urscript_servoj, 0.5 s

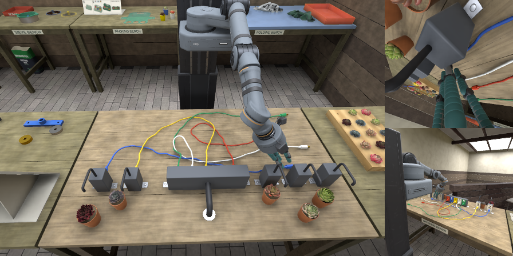R joints -63 62 102 16 -120 -76 -172, 641 313 54, 5 57 -82, -7 -82 -57, 28. Torso joints 912. Base. Camera 1082 -66 719, -69 2 -72, 3 100 0
servoj([-1.0960, 1.0841, 1.7799, 0.2839, -2.0911, -1.3178, -2.9987])
rq_move(199)
set_torso([0.912])
set_base([0.000, 0.000, 0.0000])

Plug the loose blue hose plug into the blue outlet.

servoj([-0.6723, 0.4937, 1.8358, 0.2464, -2.1716, -1.3039, -2.9963])
rq_move(201)
set_base([0.000, 0.000, -0.0005])
